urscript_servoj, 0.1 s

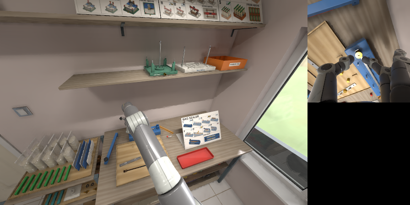R joints -17 62 -14 56 -7 75 16, 775 134 112, 0 0 -100, 84 -54 1, 21, tips 0 -25 175, 30 108 170, 0 19 176, -30 107 170. Torso joints 796. Base. Camera 27 131 887, 81 -25 -53, -29 -96 0
servoj([-0.3029, 1.0790, -0.2470, 0.9791, -0.1255, 1.3015, 0.2871])
rq_move(220)
set_thumb([0.000, -0.025, 0.175])
set_index([0.030, 0.108, 0.170])
set_middle([0.000, 0.019, 0.176])
set_ring([-0.030, 0.107, 0.170])
set_torso([0.796])
set_base([0.000, 0.000, 0.0000])

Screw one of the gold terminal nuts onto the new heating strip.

servoj([-0.2722, 0.9823, -0.2025, 1.1097, -0.1589, 1.2560, 0.0881])
rq_move(212)
set_thumb([0.000, -0.026, 0.175])
set_index([0.030, 0.113, 0.166])
set_middle([0.000, 0.024, 0.177])
set_ring([-0.030, 0.114, 0.165])
set_base([0.000, 0.000, -0.0002])
